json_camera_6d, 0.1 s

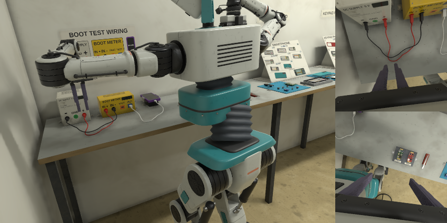R 319 -293 1099, 8 94 34, 85 -24 47, 128. L -373 -16 988, 8 94 34, 91 -21 35, 22. Base. Camera 424, -8 -94 -34
{"right": {"position": [0.319, -0.293, 1.099], "rotation": [-0.525, -0.251, 0.814, 0.848, -0.244, 0.471], "gripper": 0.128}, "left": {"position": [-0.373, -0.016, 0.988], "rotation": [-0.397, -0.282, 0.873, 0.914, -0.207, 0.349], "gripper": 0.022}, "base": [0.000, 0.000, 0.000]}

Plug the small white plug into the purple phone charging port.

{"done": true}
